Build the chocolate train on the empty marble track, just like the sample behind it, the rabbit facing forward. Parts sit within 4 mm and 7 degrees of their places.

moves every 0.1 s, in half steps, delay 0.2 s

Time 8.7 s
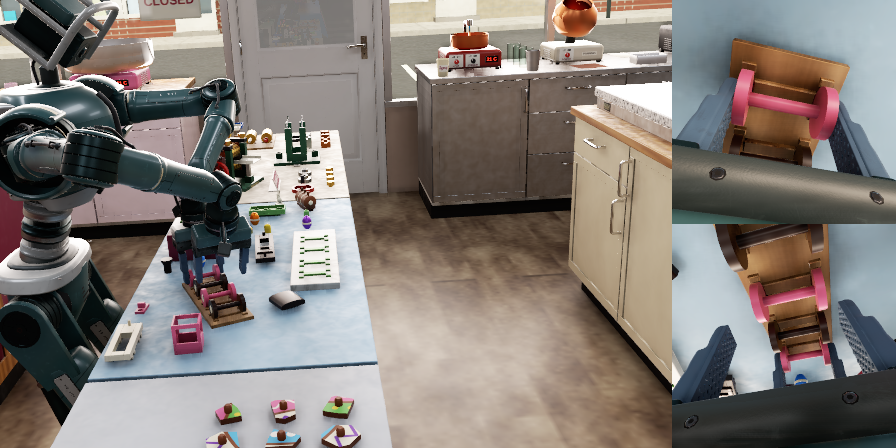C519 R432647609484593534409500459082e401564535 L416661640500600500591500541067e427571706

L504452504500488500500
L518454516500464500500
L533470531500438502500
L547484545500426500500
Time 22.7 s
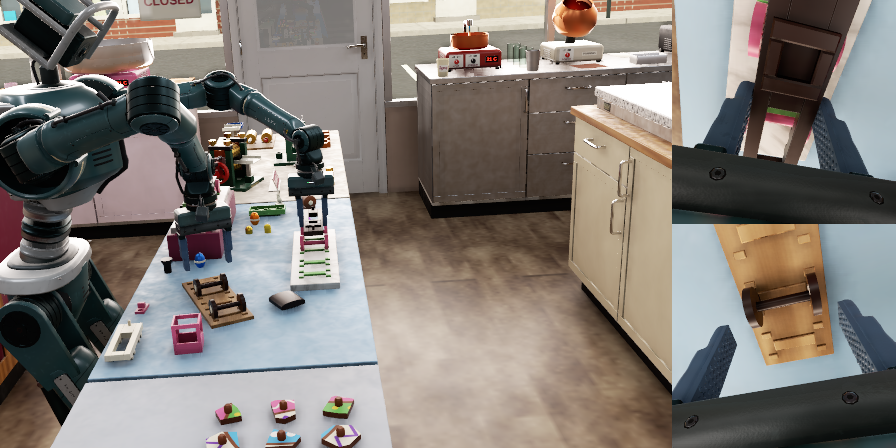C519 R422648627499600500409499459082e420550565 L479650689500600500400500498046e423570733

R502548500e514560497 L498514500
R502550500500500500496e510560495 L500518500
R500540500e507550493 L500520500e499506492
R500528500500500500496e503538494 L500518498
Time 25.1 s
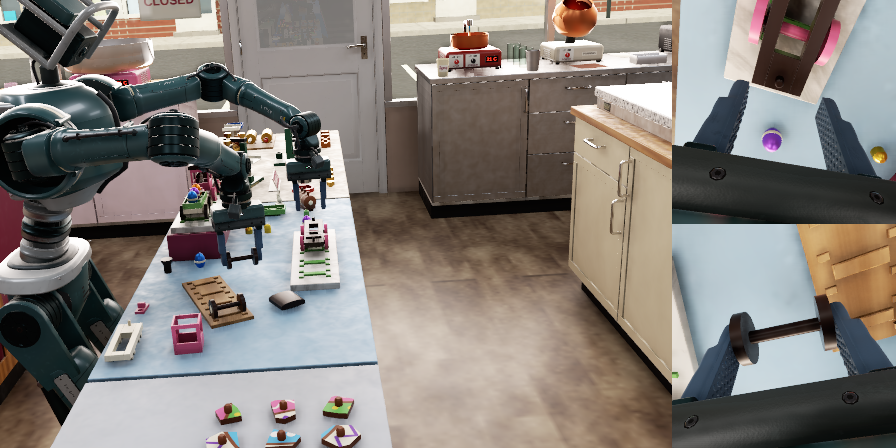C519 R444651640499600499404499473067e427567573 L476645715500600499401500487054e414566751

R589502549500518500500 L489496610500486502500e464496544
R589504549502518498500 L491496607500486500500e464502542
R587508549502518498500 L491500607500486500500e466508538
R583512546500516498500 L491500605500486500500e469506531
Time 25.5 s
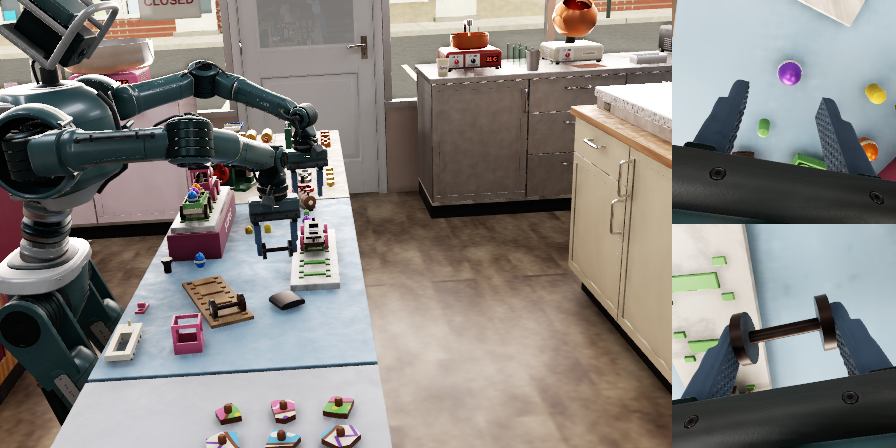C519 R463651651498600500401498486067e430572588 L474644739500600499403500477054e406565761

R574516541500514498500 L489500606500488500500
R547524525500510498500 L489500606502488500500
R523528510 L490502603502486500500
R510520501 L493504589500488500500
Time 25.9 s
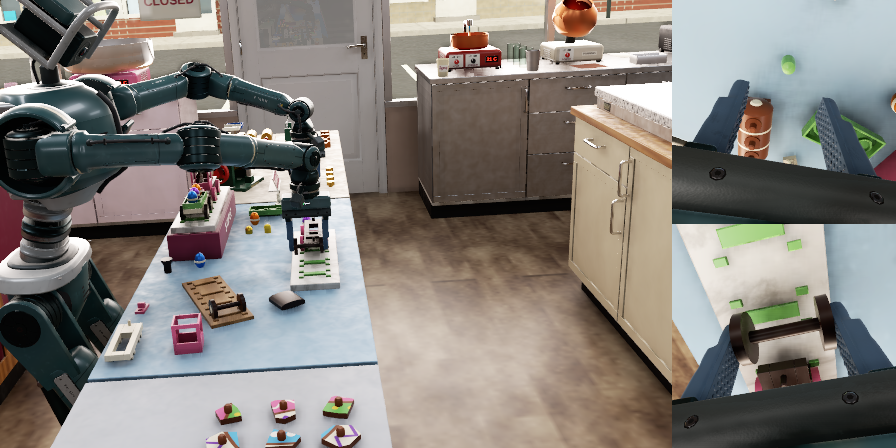C519 R478656659498600500400498496067e429579605 L471644765500600500406500466054e400567768

L495506567500492500500
L496504537
L499502510
L500500500
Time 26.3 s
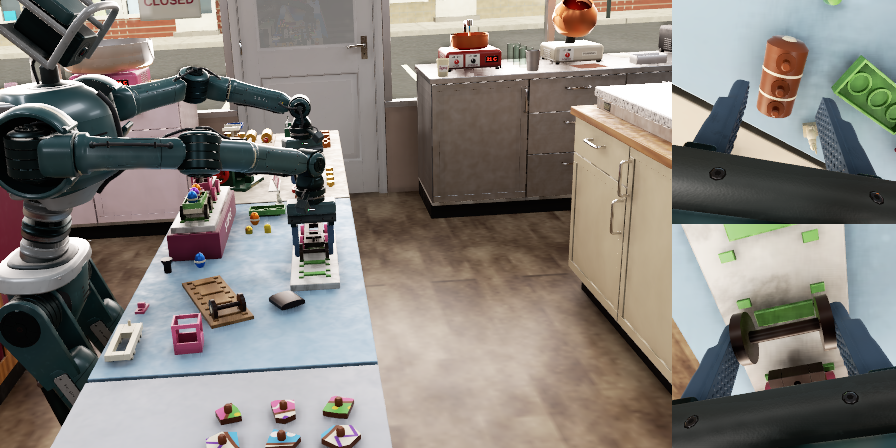C519 R478658660499600500400499496067e429581607 L471645777500600499408500461054e398570769

hold
L500504500
R498502500500502500500 L500524500500498500500
R498504500 L500544500
R500512500 L502558500502498500500
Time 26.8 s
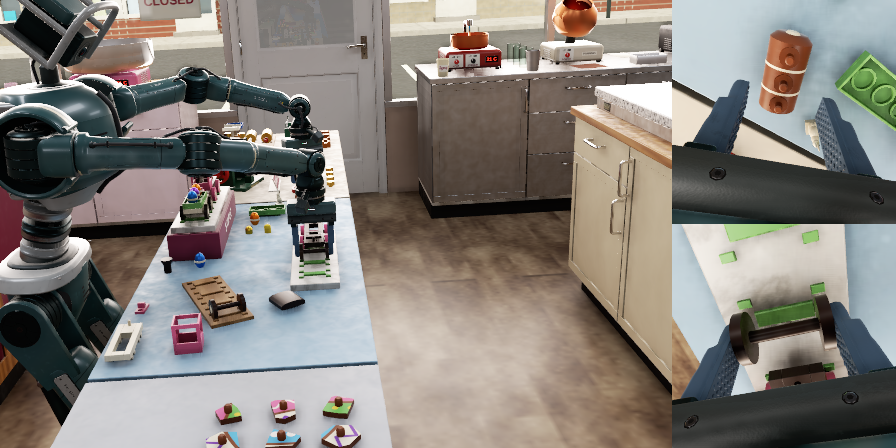C519 R478657659499600500400499496067e429581607 L470646777501600500408500461054e399571769

R500516500 L500562502502498500496
L500550500
L500534500500500500496
R500500500 L500516500500500500496
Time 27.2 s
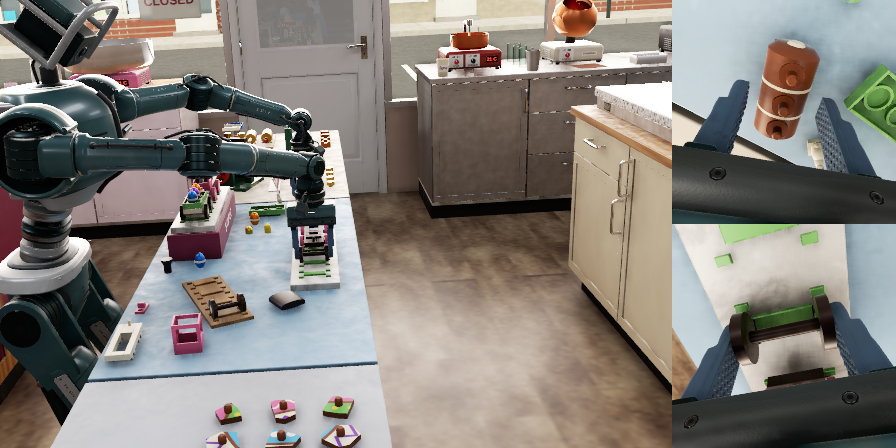C519 R478660659499600500400499497067e429583607 L471659777500600500408500460050e401577767

L500504500500500500496
L500500500500500500496
L500500500500500500496
L500500500500500500496
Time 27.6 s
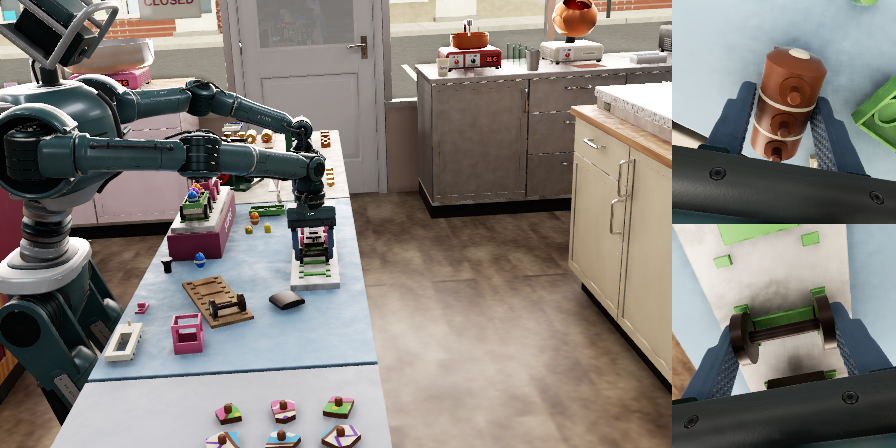C519 R478660659499600500400499497067e429583607 L471661777500600500408500460042e402578766

L500500500500500500496
R500500500500500500511
L500500500500500500496
hold
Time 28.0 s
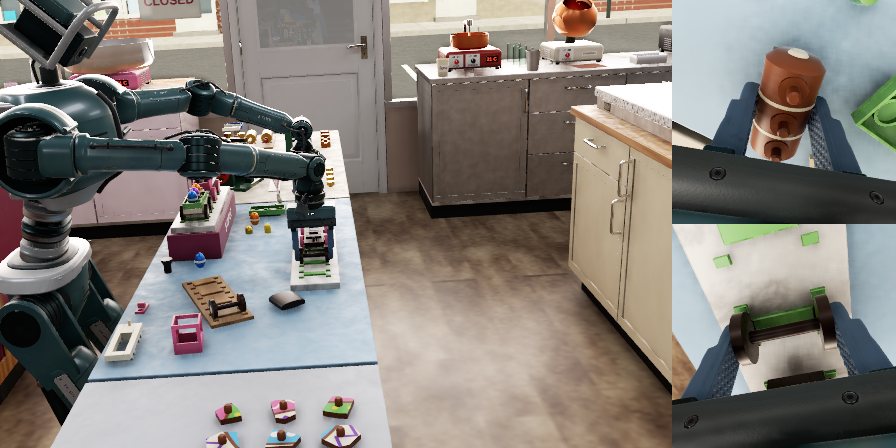C519 R478660659499600500400499497068e429583607 L471661777500600500408500460039e402578766

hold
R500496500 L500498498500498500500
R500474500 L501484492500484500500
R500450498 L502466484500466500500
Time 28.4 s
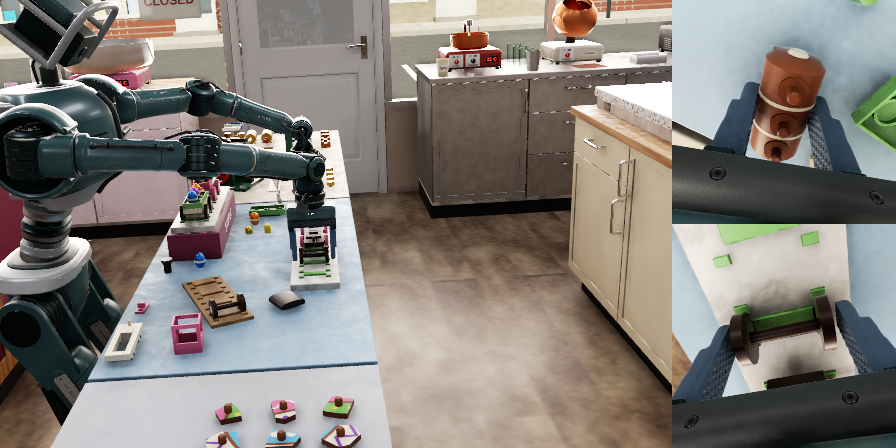C519 R478660659499600500400499497078e429583607 L471661777500600500408500460039e401578766

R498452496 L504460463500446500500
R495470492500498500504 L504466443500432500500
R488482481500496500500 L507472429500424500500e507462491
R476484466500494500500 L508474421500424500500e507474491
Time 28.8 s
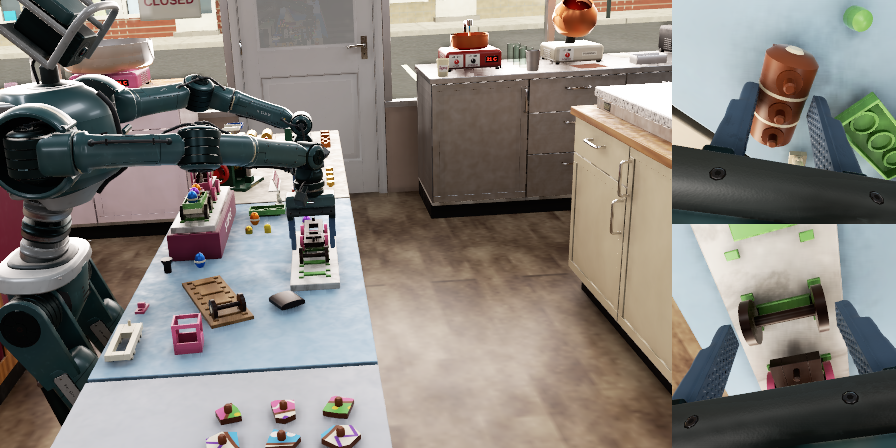C519 R478651659499600500400499496080e430577604 L471654769500600500429500429040e401573767

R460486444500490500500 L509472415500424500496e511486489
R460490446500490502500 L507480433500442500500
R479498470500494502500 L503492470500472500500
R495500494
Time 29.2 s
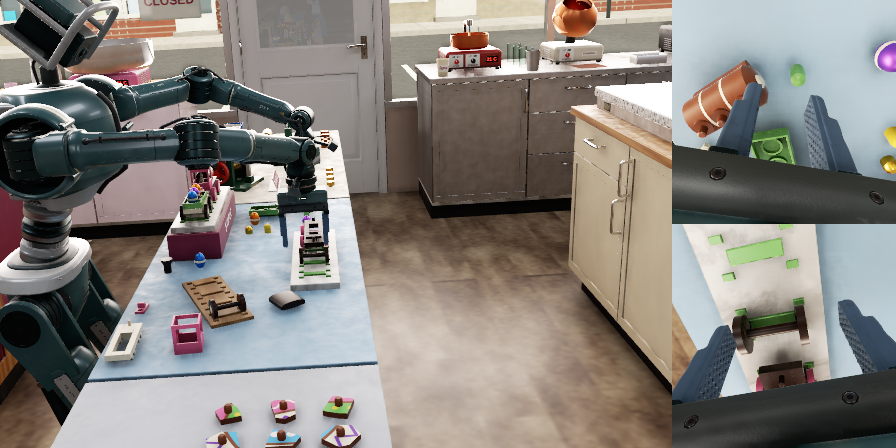C519 R472648650500600500400500491082e430572589 L473649754500600500470500405031e403569765

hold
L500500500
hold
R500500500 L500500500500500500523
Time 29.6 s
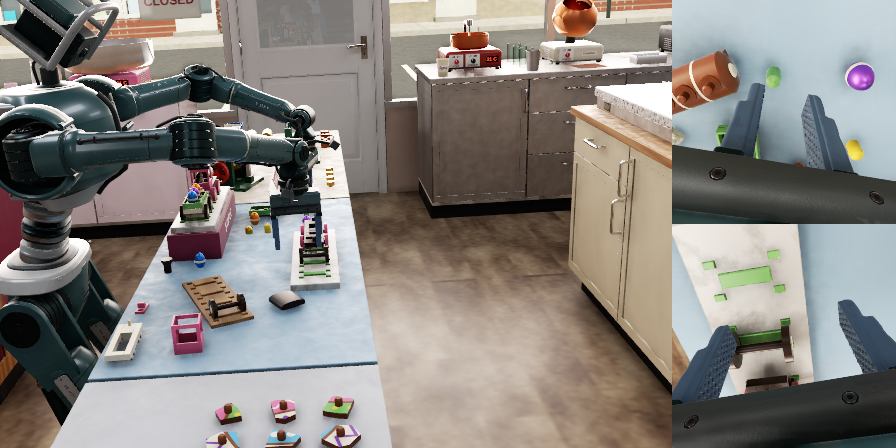C519 R470648648499600500401499489082e430572588 L473649753500600500477500403031e403569765

hold
hold
hold
hold
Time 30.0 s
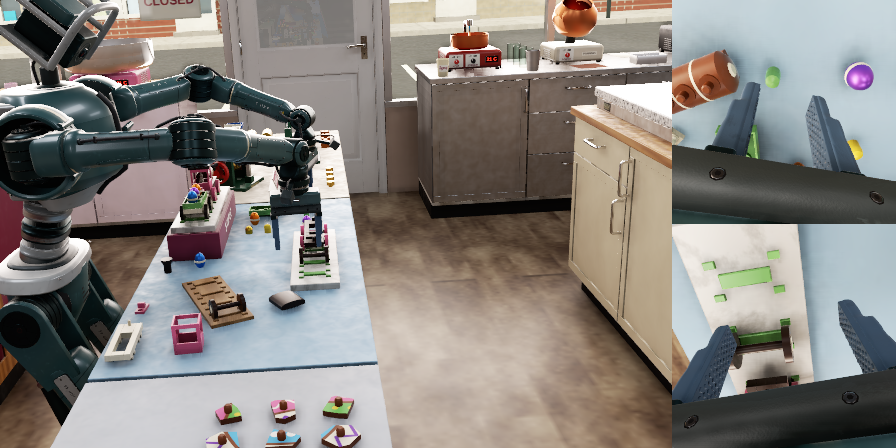C519 R470648648499600500401499489082e430572588 L473649752500600500477500403047e403569764

hold
L500492502500506500500
L499472508500518500500
L498462522500534500500
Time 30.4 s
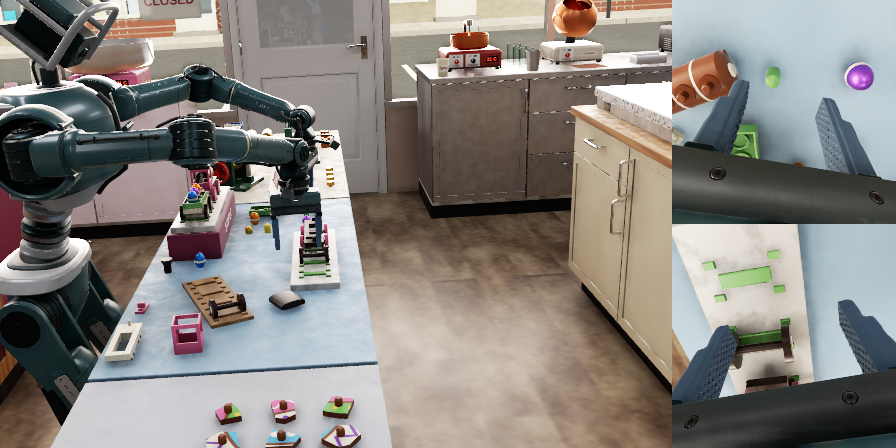C519 R470648648499600500401499490082e430572588 L473649753500600500476500403054e403568765

L496472543500556500500
L496488559500572500500
L495500567500576500500
L495508567500576500500
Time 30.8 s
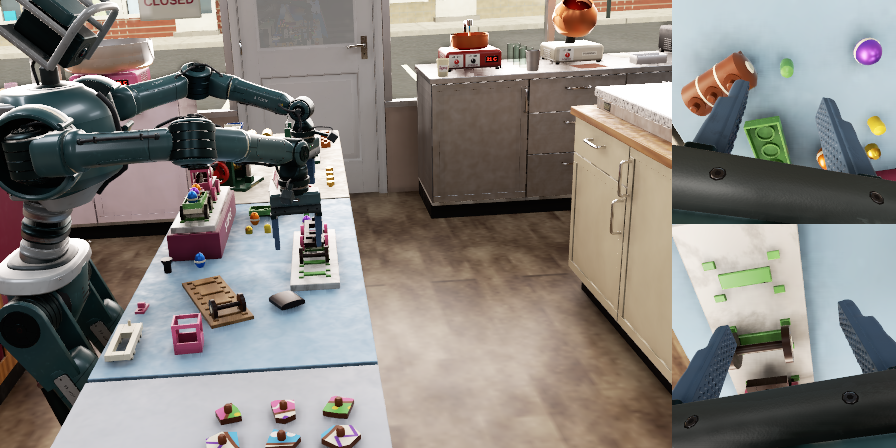C519 R470648648499600500401499489082e430572588 L472642759500600500446500416054e400568767

L496514559500578500500
L496514545500566500500
L498508522500536500500
hold
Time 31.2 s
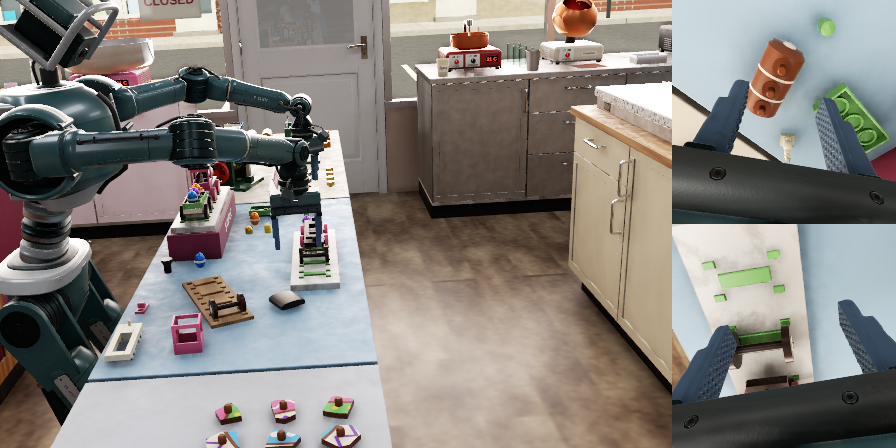C519 R470648648499600500401499489082e430572588 L471644773501600500410500457054e398571769

hold
hold
hold
L502522498500498500500
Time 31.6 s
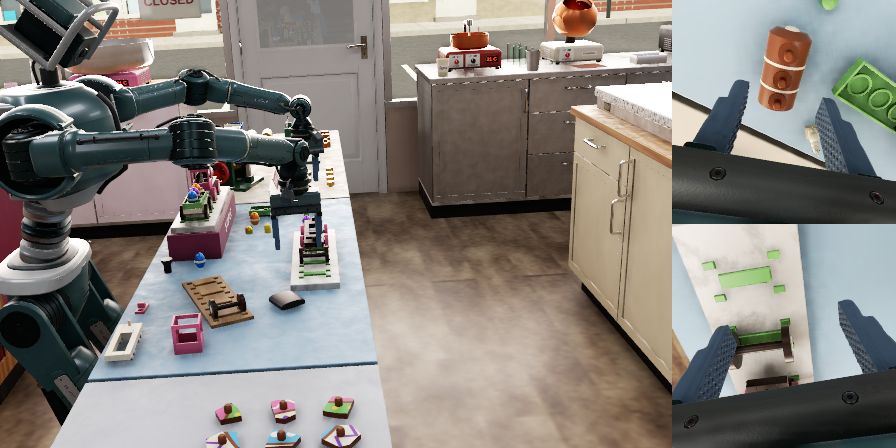C519 R470648648499600500401499490082e430572588 L471645774501600500406500466054e398571769

L504546498
L504562498
L502562500500498500496
L500550500
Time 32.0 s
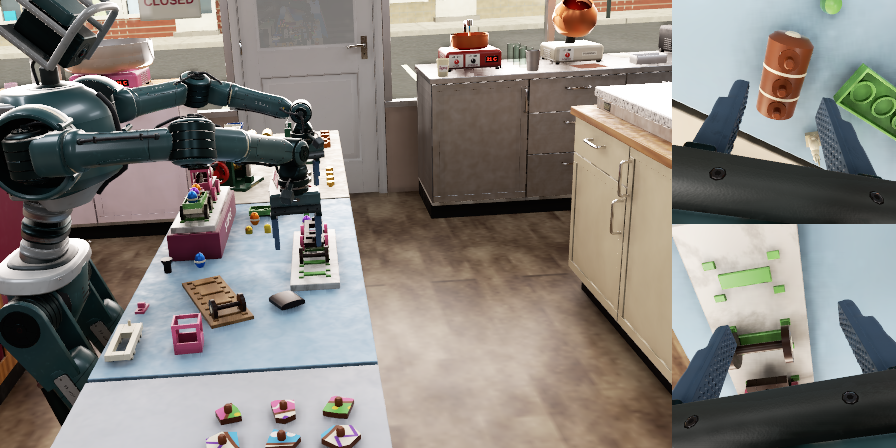C519 R470648648499600500401499490082e430572588 L472651774500600500406500465054e400575767

L500534500
L500516500500500500496
hold
L500500500500500500496
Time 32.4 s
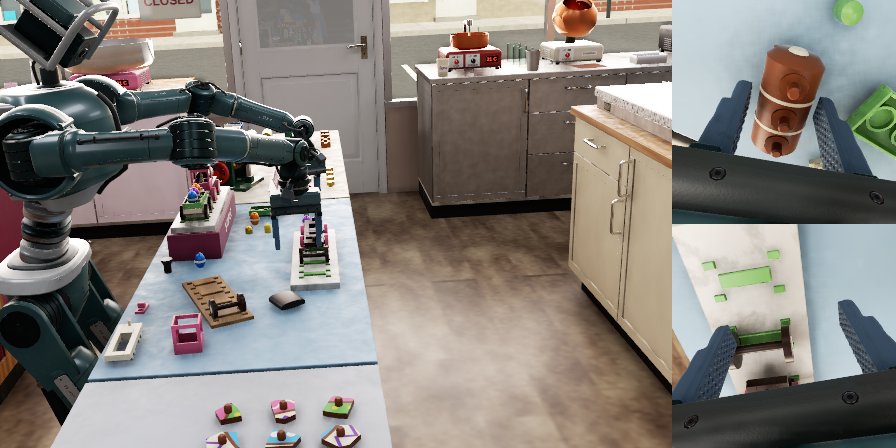C519 R470648648499600500401499490082e430572588 L472661774500600500406500465047e402580766

hold
L500500500500500500496
hold
R498500496 L500496500500498500496e502488498
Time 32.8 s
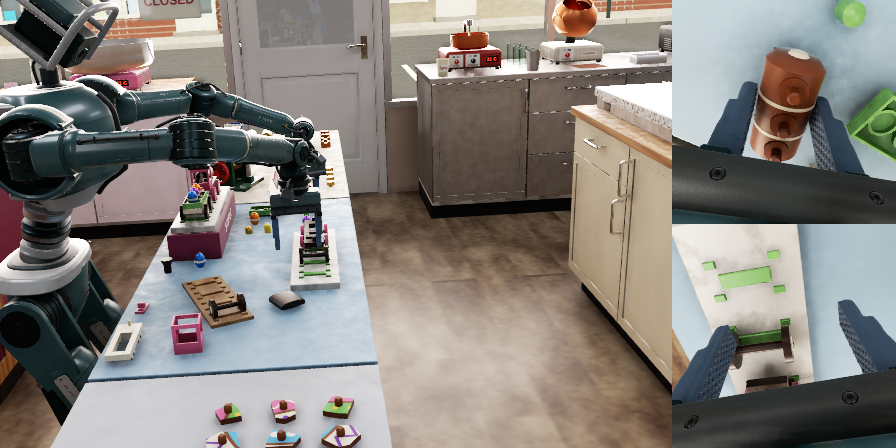C519 R470648648499600500401499490082e430572588 L472661774500600500406500465040e402580766

R483500476500496500500 L501478494500482500500e498482502
R465498451500490500500 L502458484500464500500e495472507
R451496431500486500500 L502452464500446500506
R443496417500484500500 L504456443500430500500
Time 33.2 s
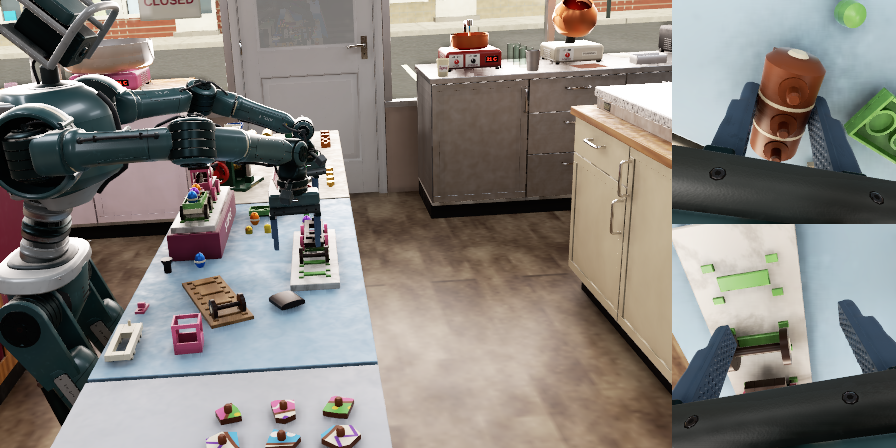C519 R468648645499600500401499487082e429570582 L472659773500600500410500456039e402576766

R439500414500484500500 L505464431500424500500
R437498412500484500500 L506468425500424500500
R437498414500484502500 L506472421500424500500
R439500412500484502500 L508474417500422500500
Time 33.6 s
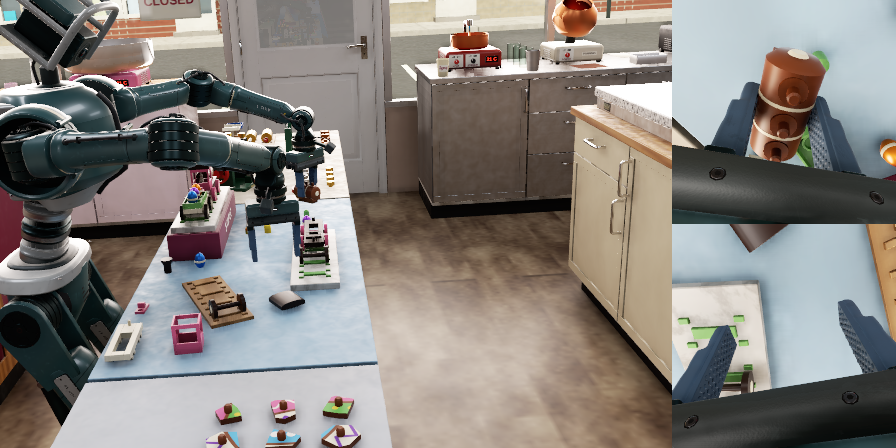C519 R456648627500600500403500476082e422566561 L473650760500600499443500418039e402570766

R439502412500484500500 L507476415500422500500
R441502416498484500500 L507478413500422500500e527474469
R449504431498486502500 L507478413500422500500
R461506448500490502500e455498456 L509480413500422500500
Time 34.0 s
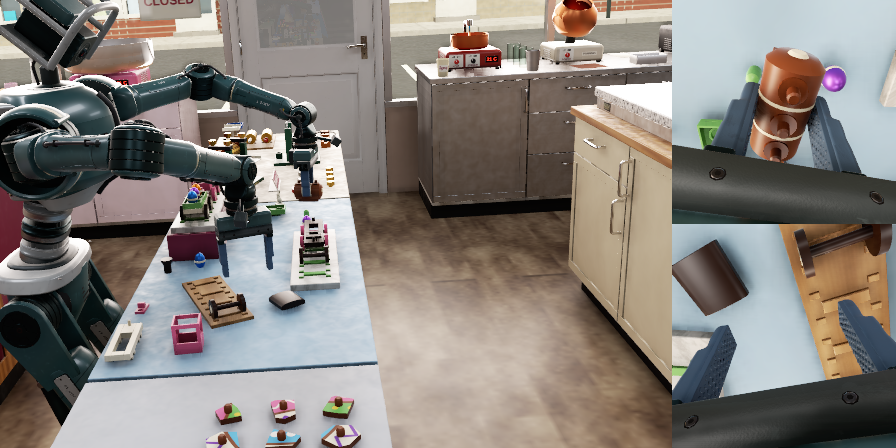C519 R442647608500600500407500464082e410566542 L474645742500600500496500400039e406565761

R479504470500494500500 L509484413500422500500
L507488415500424500500
L508490417500424500500
L508492417500422500500
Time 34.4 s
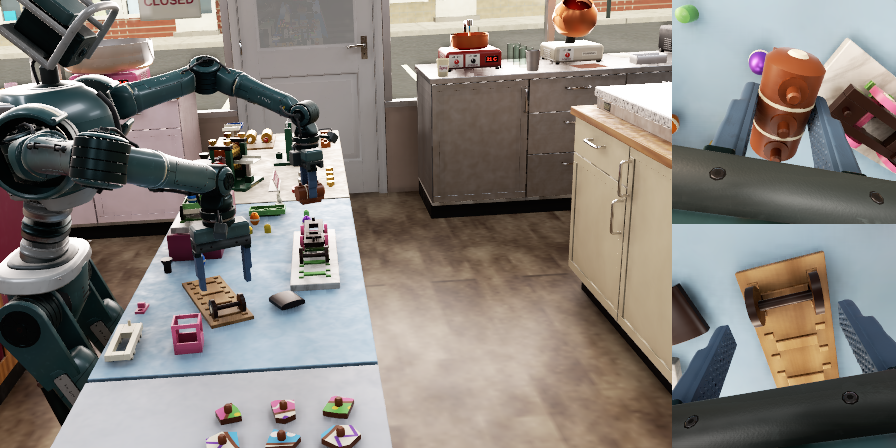C519 R435648598500600500409500458082e403566536 L476641723500600500551500414039e412561752

L506496421500422500500
L507502427500422500500
L505510435500422500500e522508458
L505518447500428500500e517514466
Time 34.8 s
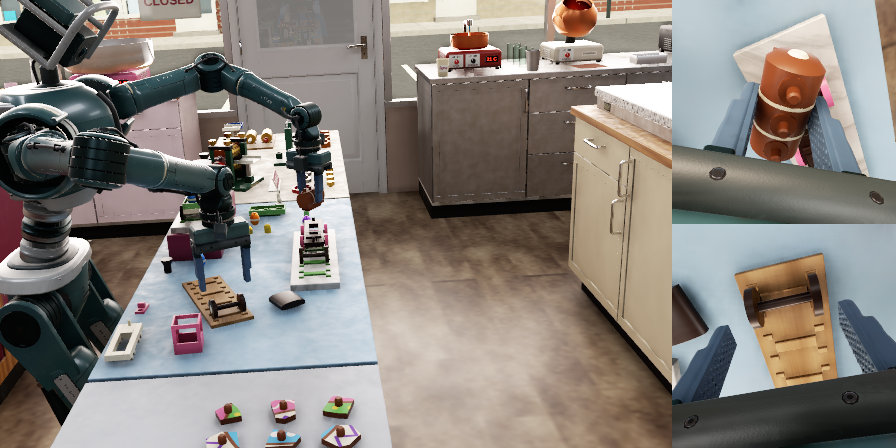C519 R435648599499600500409500458082e403566536 L478640704500600500593500463039e418559742

R500500500 L503526468500448498500
L501530488500472498500
L498522498500488500500
hold
